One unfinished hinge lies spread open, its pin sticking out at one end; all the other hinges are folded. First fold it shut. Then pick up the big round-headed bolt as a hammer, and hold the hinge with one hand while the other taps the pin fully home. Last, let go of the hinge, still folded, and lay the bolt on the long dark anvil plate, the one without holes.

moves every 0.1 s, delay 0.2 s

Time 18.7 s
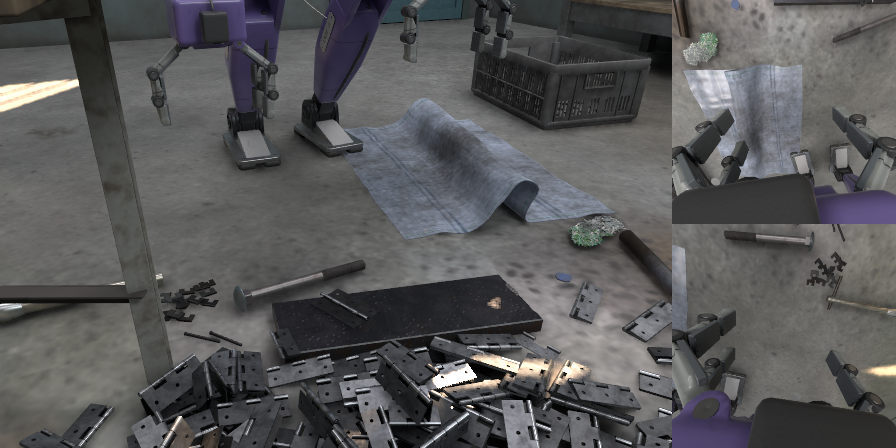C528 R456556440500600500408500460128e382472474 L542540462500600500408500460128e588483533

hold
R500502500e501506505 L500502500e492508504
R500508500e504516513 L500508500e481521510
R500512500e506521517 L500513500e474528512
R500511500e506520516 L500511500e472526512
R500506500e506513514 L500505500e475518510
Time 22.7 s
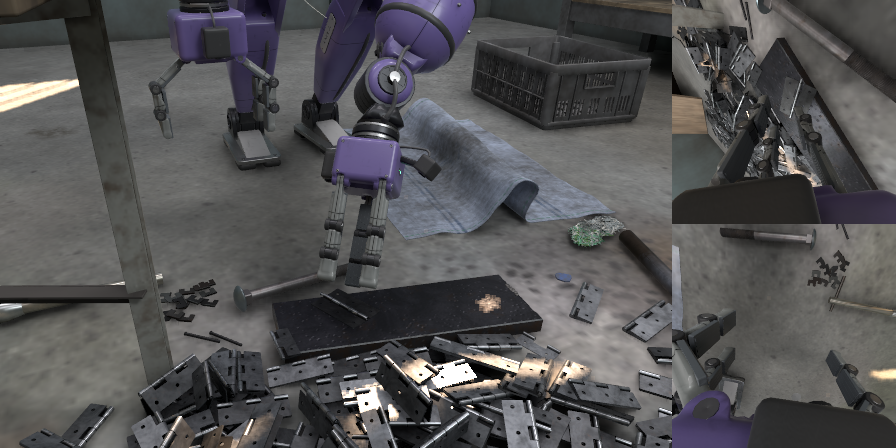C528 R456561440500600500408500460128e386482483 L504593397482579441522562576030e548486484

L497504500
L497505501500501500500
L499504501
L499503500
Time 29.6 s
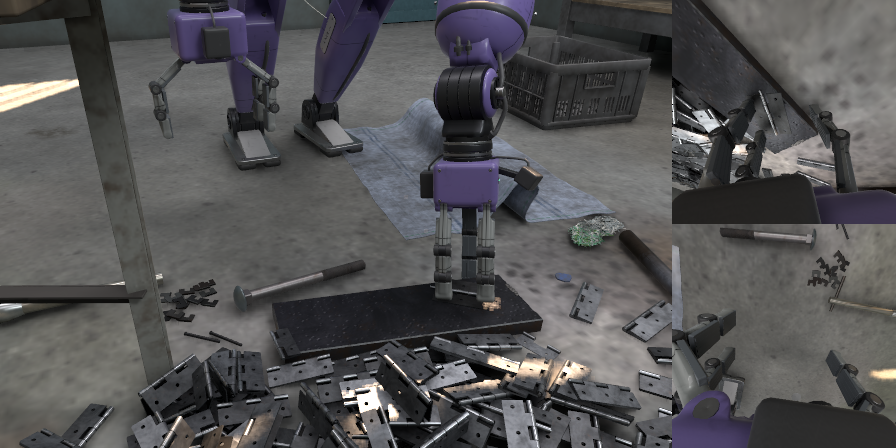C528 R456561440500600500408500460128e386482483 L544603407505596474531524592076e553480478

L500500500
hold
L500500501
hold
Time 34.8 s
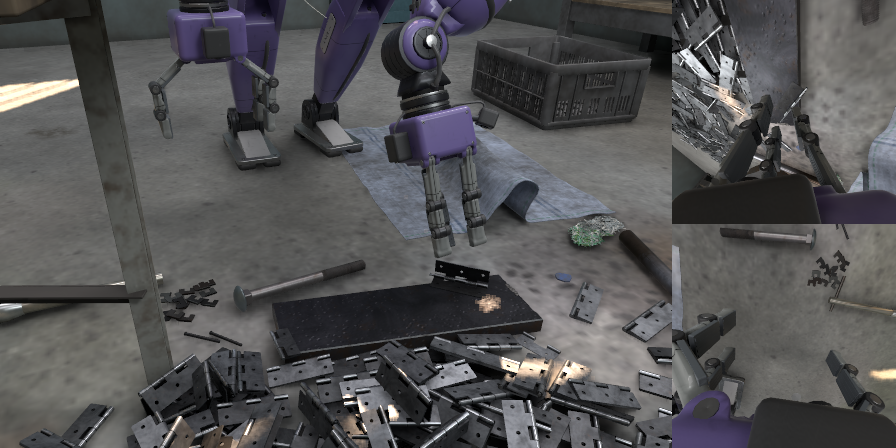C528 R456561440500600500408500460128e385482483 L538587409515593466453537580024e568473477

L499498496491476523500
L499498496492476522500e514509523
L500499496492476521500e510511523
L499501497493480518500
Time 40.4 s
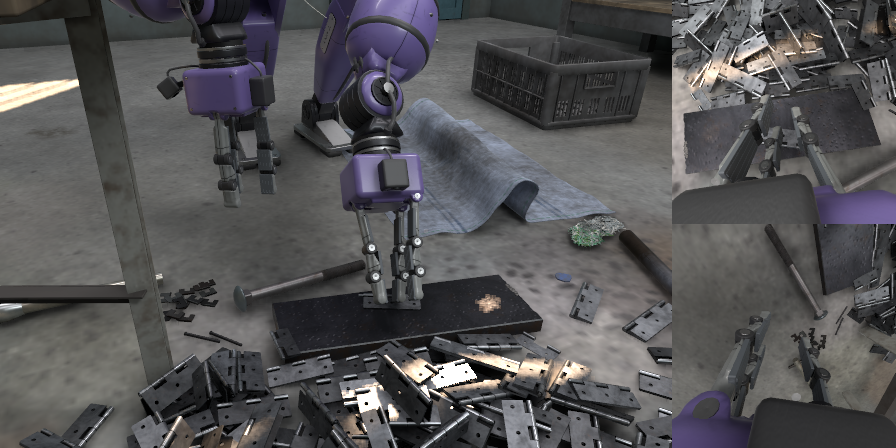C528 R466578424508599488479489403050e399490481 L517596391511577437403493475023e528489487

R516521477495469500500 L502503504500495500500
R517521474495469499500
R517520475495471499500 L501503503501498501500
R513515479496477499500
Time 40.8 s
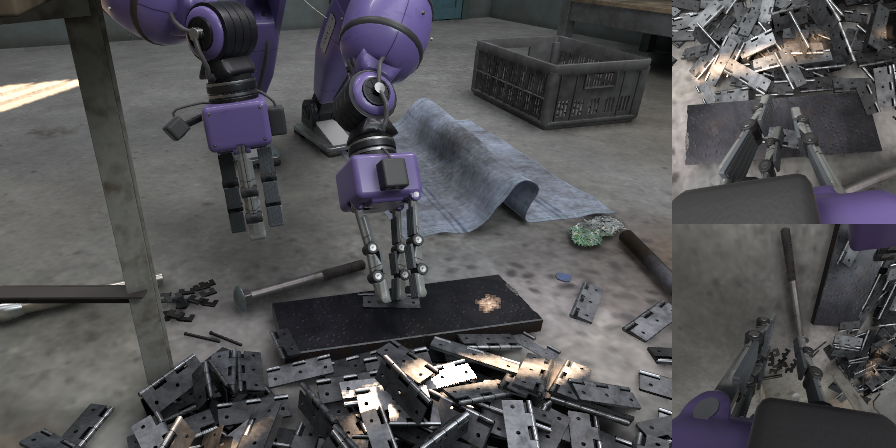C528 R473588413514598485526482405035e404489467 L517596392515577438405493469023e526489487

R510510486498485499500 L501502502500499500500
R505505493499493500500 L501502502500499500500
hold
hold
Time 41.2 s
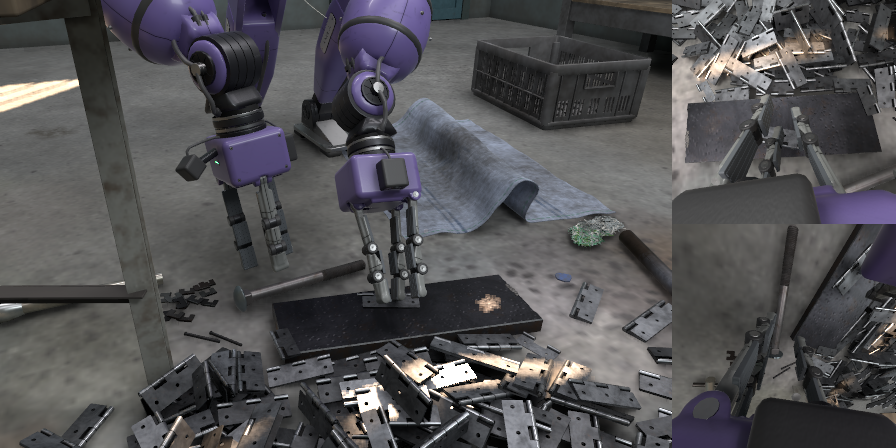C528 R478593406519597485549478416035e410488459 L517596392515577439406493468023e526489487

hold
L501498502
R500502500 L501492502
R502511501e508507507 L502485500
R503520502e516513513 L502481499500502499497
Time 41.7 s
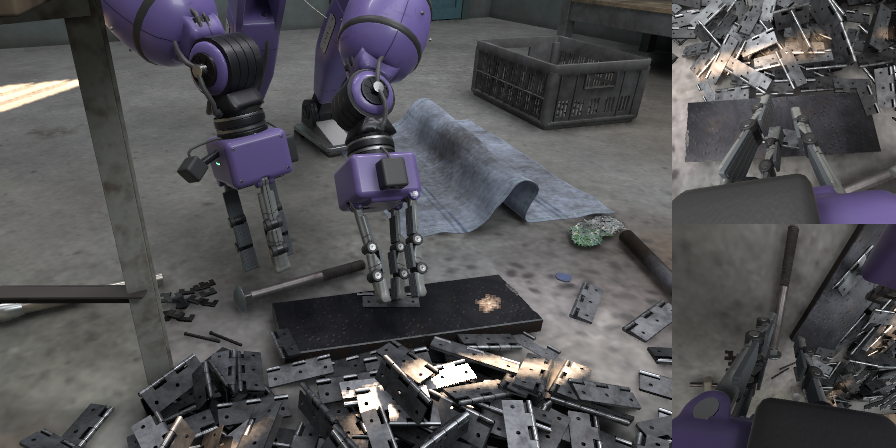C528 R477593407518597485549478416035e410488460 L517595392516578439406493467024e529491491

R501521501e518513514 L505488502502513493500
R500518500e516511512 L508497505504525487496e529501505
R500513500e512508509 L510502506505530484500e531497500
R500508500499500500466e508506507 L510503506506530483496e529495496
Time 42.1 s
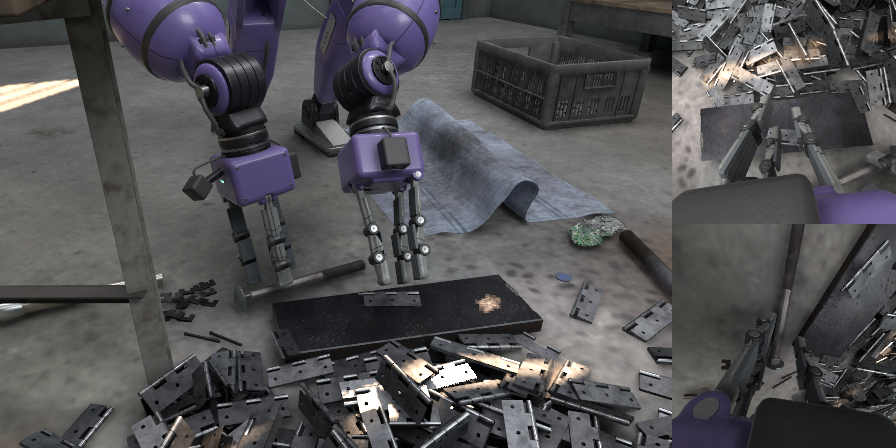C528 R478602407519597485549478415035e417493464 L519589393512578439401504486021e539494496

R500504500e505504506 L510502505506530483500
R500503501500500500500e504503505 L510502506507531484500
R500503500e503502503 L510502505507531484500
Re502501501 L510502505506531484496
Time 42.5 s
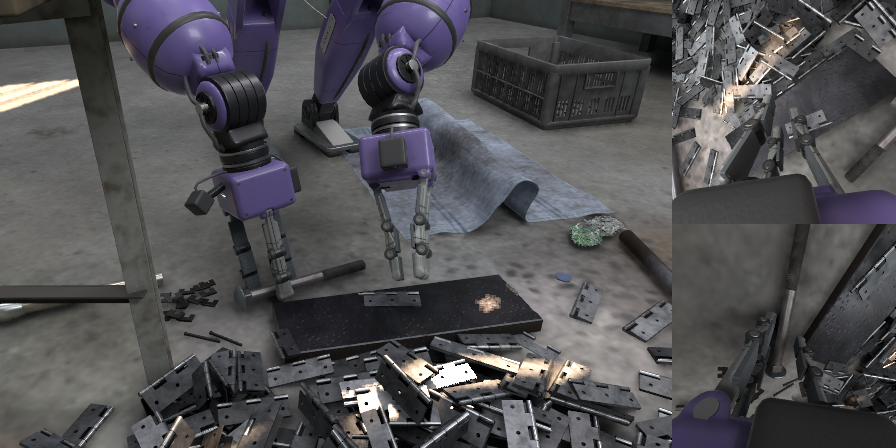C528 R478604407519597485549477416035e420495467 L523590396506581441408527527017e551491494

R500501500 L510502506506531484500
L511502506507530484500
L510502505507530484497
L510502505506531484496
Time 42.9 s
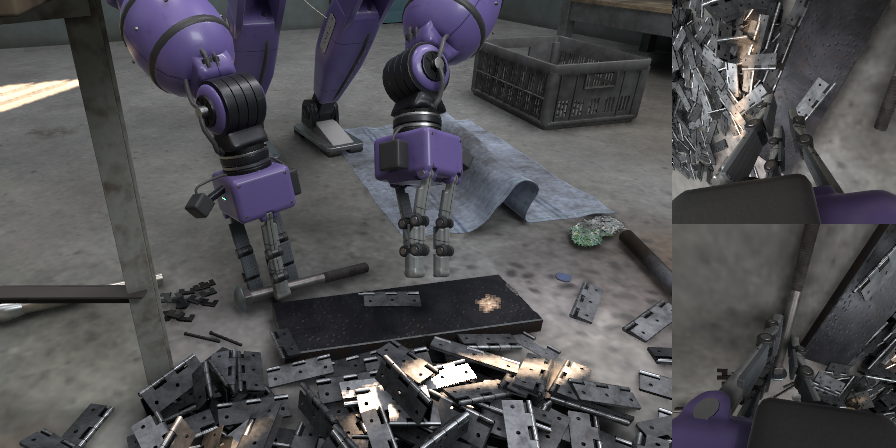C528 R478605407519597485549477416015e421495467 L527591398501585447440543568013e560485487

L510502506506531484500
L509502505506528485500
R500500500 L506507503504517490500
L502512501
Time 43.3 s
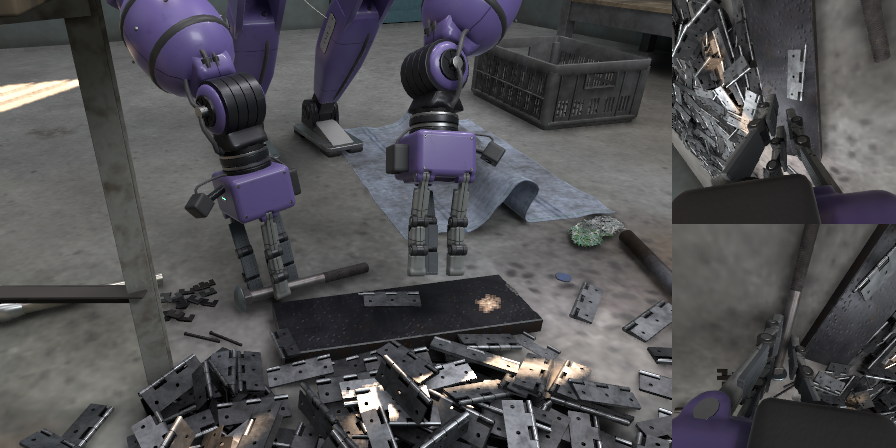C528 R478605407519597485548477416015e421495467 L532592401499589455489545589008e564478480

L500508500
L500502500500500500503
L500500500500500500503
L500500500500500500503
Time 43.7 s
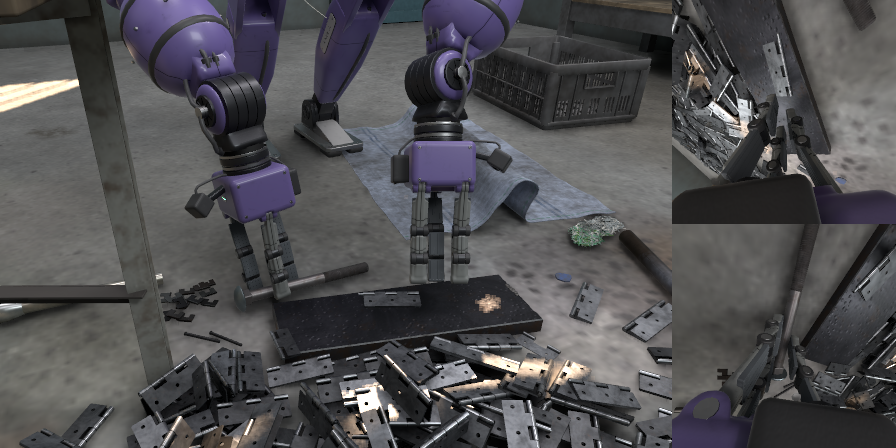C528 R478605407519597485549478416015e421495467 L533596401500590457500543590008e560479479

L500500500500500500503
L500500500500499500495
hold
L500500500500500500500
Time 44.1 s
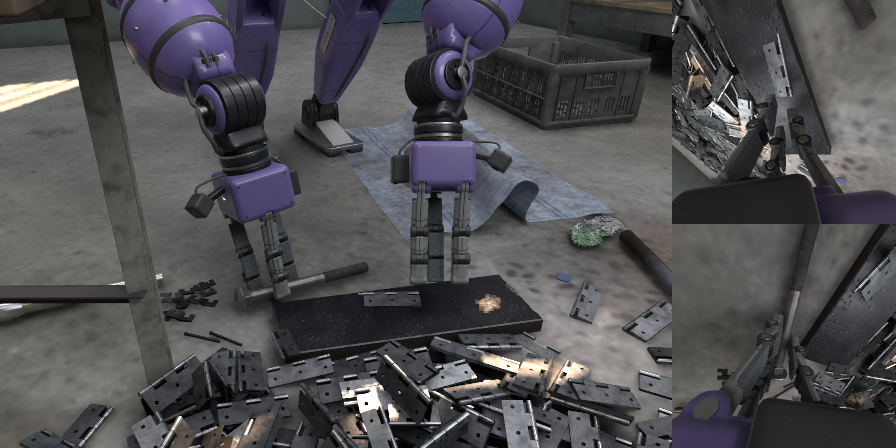C528 R478605407519597485549478416015e421495467 L532596401500590457500543590011e560479479

hold
hold
hold
R500493500 L499502500
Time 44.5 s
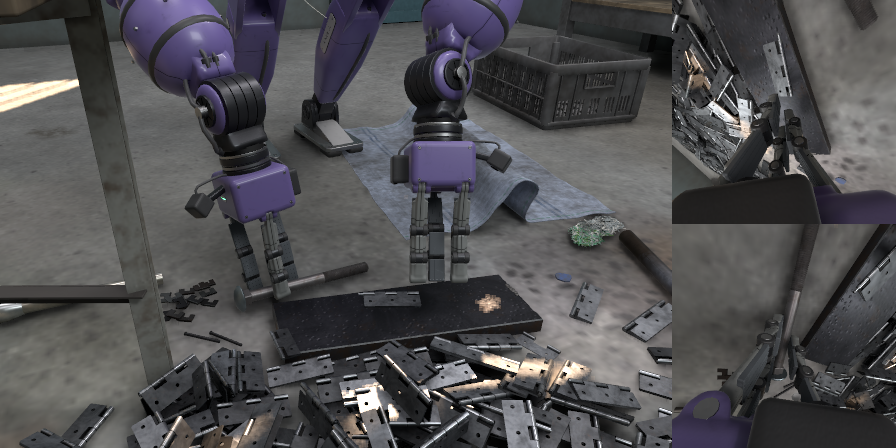C528 R478605407519597485549478416015e421495467 L532596401501590457500543590003e560479479

R500484500 L498504500
R498474497497502500500 L497506501
R493469494493506500500 L497508501
R487472492488511500500 L496508501
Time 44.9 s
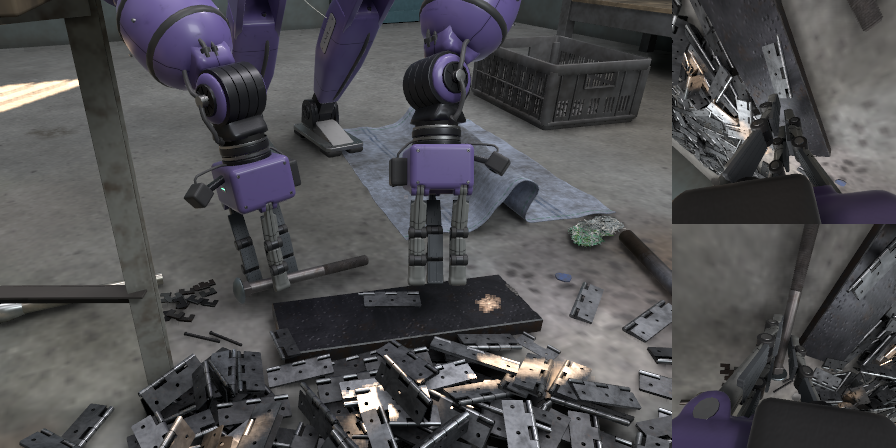C528 R477596406517597481547475415015e416495469 L532598401500590457500543590002e558480479

R482480488483515501500 L497507500
R479491486480518501500 L496506500
R480500487480517500500 L497504500
R485506491484512500500 L496502500
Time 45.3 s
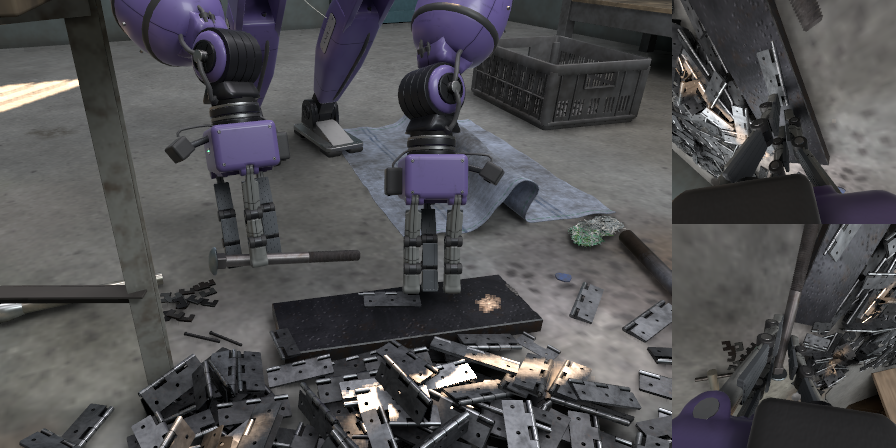C528 R469590401508588454527453416015e411497482 L530601402500590457500543590002e552481479

R491508495490508501500 L497501500
R496507498 L498501500
R500504500 L499502500
L498505500
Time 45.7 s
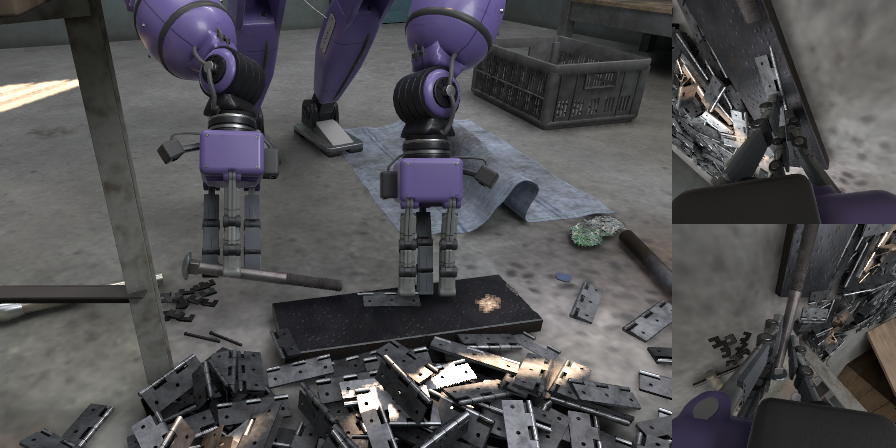C528 R465592399501582442519443420015e417500491 L529601402501590457500543590002e550482479

R501501501 L499507500
R500501500500500499500 L499509500
L499509501
R500501501 L499510501
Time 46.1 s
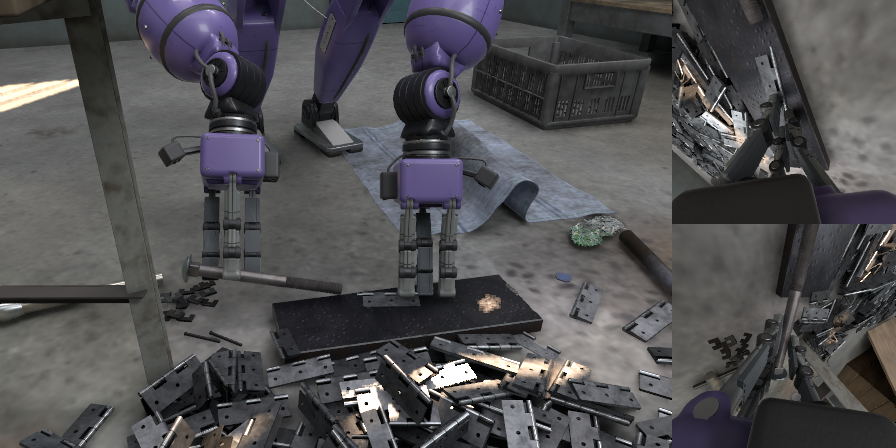C528 R465593399502582442519443420015e418500491 L529601401500590456500544590001e549482479

hold
hold
hold
hold
hold
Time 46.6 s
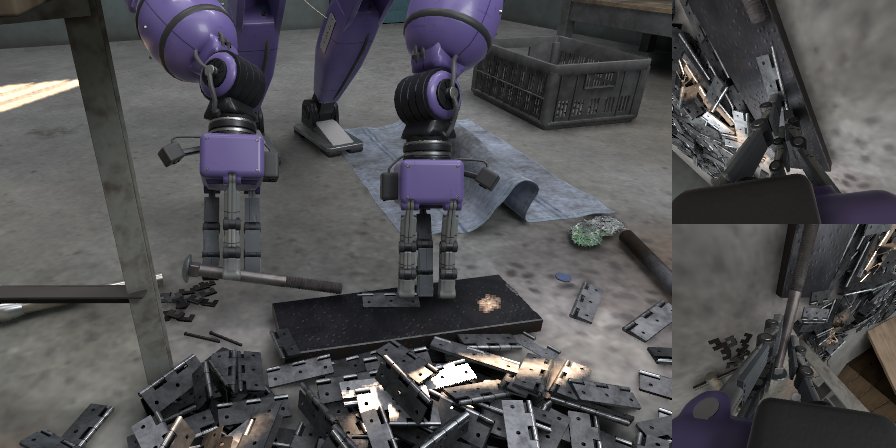C528 R465593399502582442519443420015e418500491 L529601401500590456500544590001e548482479

R501502500
hold
R500501500
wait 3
L499511504
L499511505
L499512506
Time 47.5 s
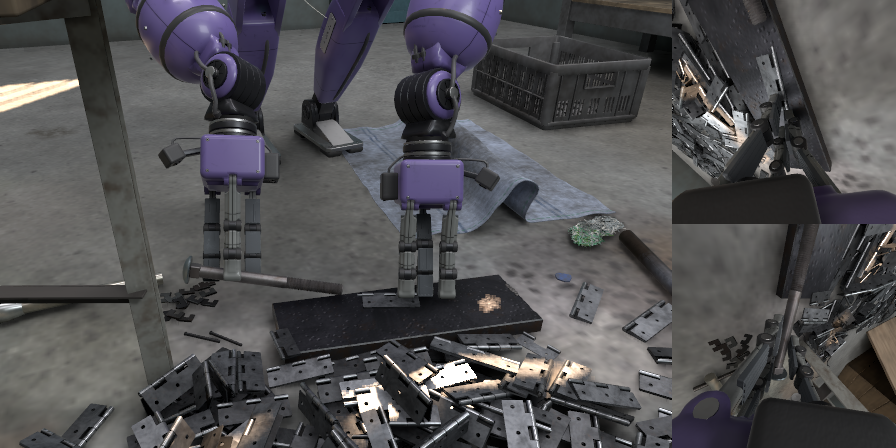C528 R465593399502582442519443420015e418500491 L529601401500590456500544590001e548482479

hold
L499512506
hold
hold
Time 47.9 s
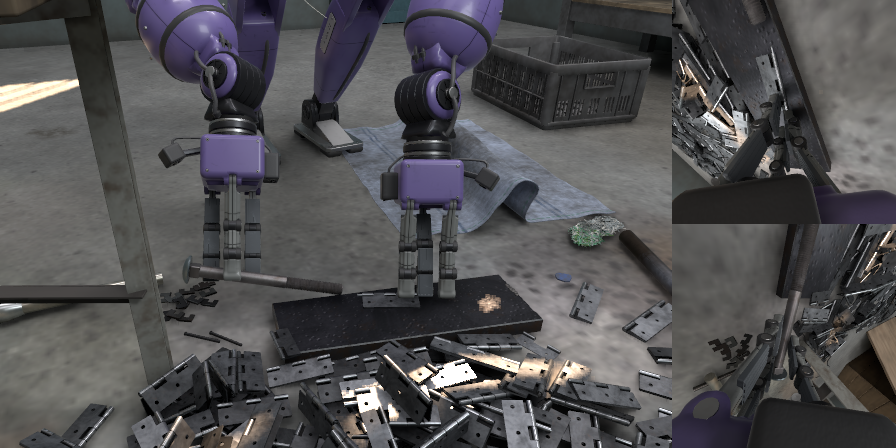C528 R465593399502582442519443420015e418500491 L529602401500590456500544590001e548482479

R501503500
R502504500 L499513506
R502503500
R497501500
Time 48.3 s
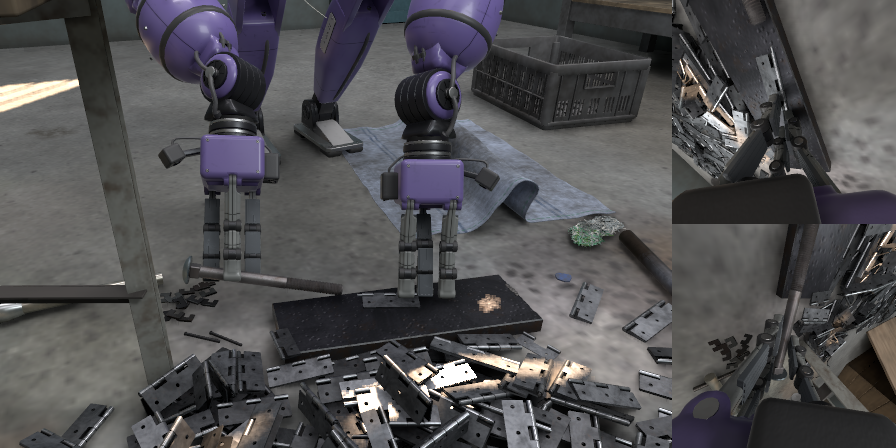C528 R465594399502582442519443420015e419501491 L529602401499590455500545590001e548482479

R474499498
R463498497
R520502502 L499512506
R578505507
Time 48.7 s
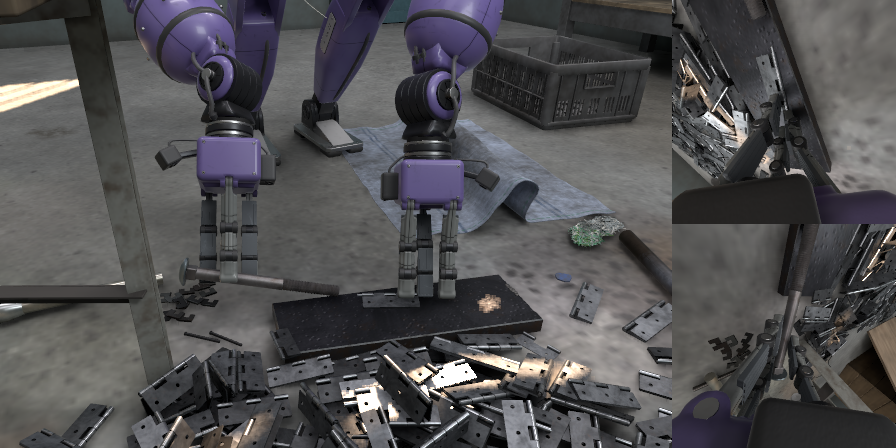C528 R458594399501582443519443420015e412499491 L529602401499589455500545589001e548482479

R536500502e531509503
R461498497e473494505 L499513507
R451499496
R484499498 L498513507
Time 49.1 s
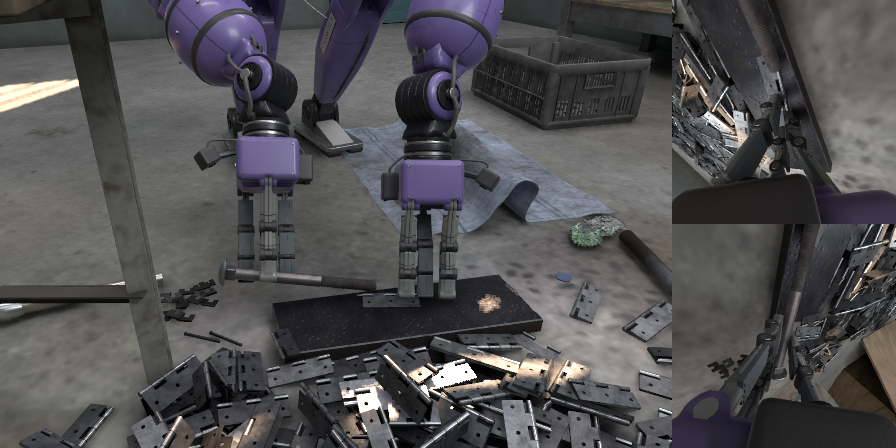C528 R469594399500582443518444420015e419501491 L529602401499589455500545589001e548482479

hold
R500501500 L499513506
hold
R500501500
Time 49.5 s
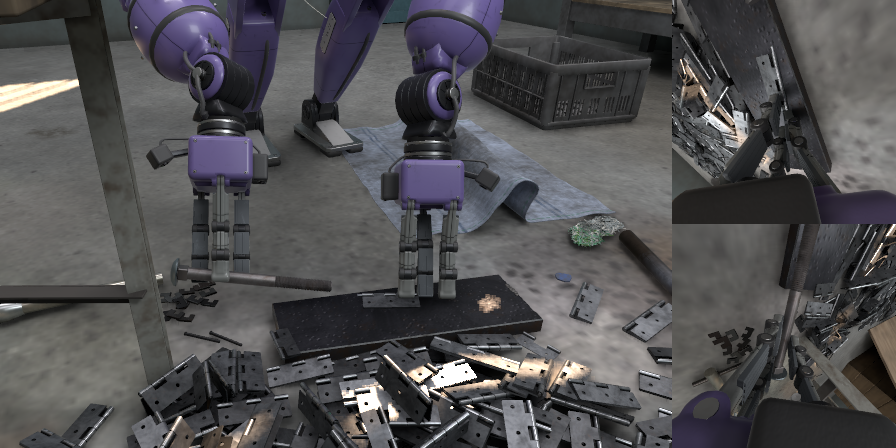C528 R461593399502582442519443420015e416500491 L529602401499589455500545589001e548482479

L499512507
hold
R505502500500501500500
R514505500499502501500
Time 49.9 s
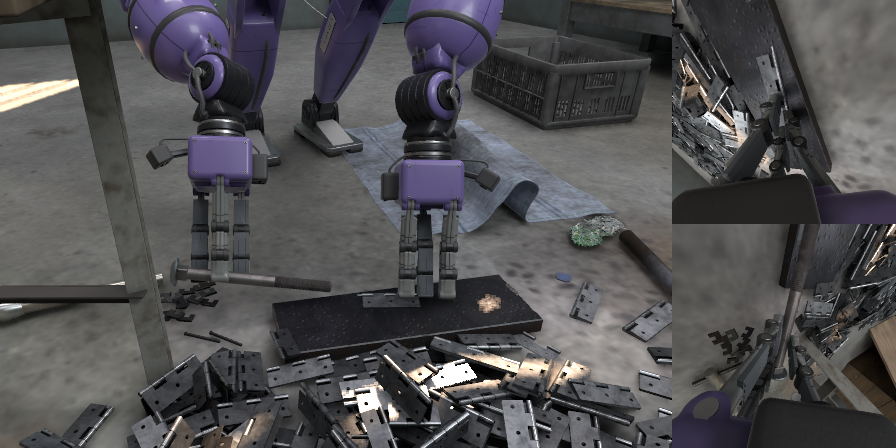C528 R461593399502582442519443420015e416500491 L529602401499589455500545589001e548482480

R516505500499502501500 L499513506
R508503500
R487501499
R461498496
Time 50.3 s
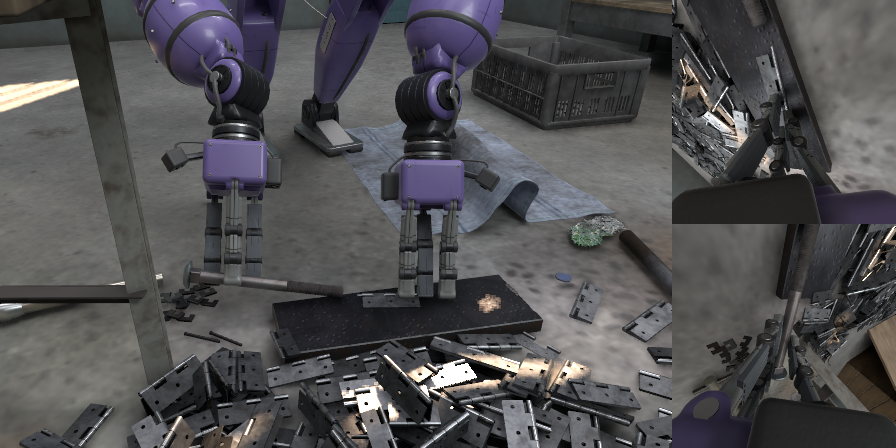C528 R466595398499581441518442420015e422502491 L529602401499589455500545589001e548482479

R487500499 L499512507
R560504506
R566502506
R492498499 L500513507
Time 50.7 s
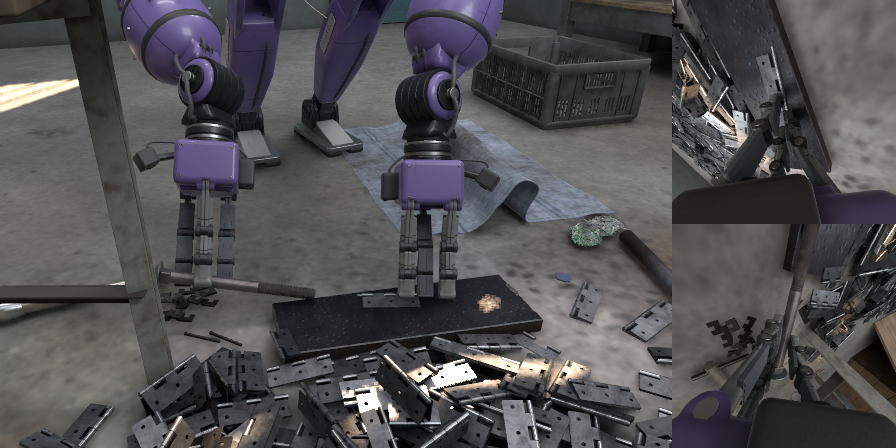C528 R463595398500581442518442420015e424502491 L529602401499589455500545589002e548482480

R448499496
R468499497 L498513507
L499513507
R500501500
